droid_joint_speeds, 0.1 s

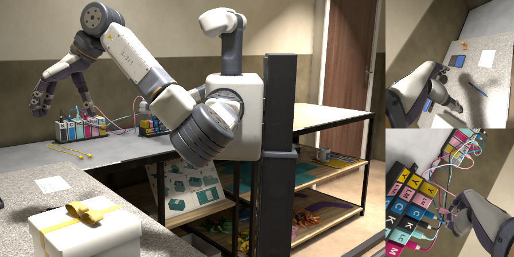R joints 34 92 -53 119 -7 -71 22, 491 -611 138, 15 -98 -15, 99 15 1, 0, tips 17 37 106, 19 53 108, 7 44 63, -10 43 56, -22 42 51. L joints 98 88 -53 108 91 -98 20, 420 460 315, 0 0 -100, -100 0 0, 96, tips 15 12 123, 21 -106 124, 4 -106 125, -13 -107 122, -28 -104 102. Torso joints 575. Base. Camera 38 1239 458, 11 -97 -22, -99 -12 0

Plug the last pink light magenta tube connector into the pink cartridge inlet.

[-0.05, 0.02, -0.06, -0.01, -0.14, 0.03, 0.43, 1.00, 0.000, 0.000, 0.000, 0.000, 0.000, 0.000, 0.000, 0.000, 0.000, 0.000, 0.000, 0.000, 0.000, 0.000, 0.000, 0.00, 0.00, 0.00, 0.00, 0.00, 0.00, 0.00, 0.00, 0.000, 0.000, 0.000, 0.000, 0.000, 0.000, 0.000, 0.000, 0.000, 0.000, 0.000, 0.000, 0.000, 0.000, 0.000, 0.000, 0.000, 0.000, 0.00]
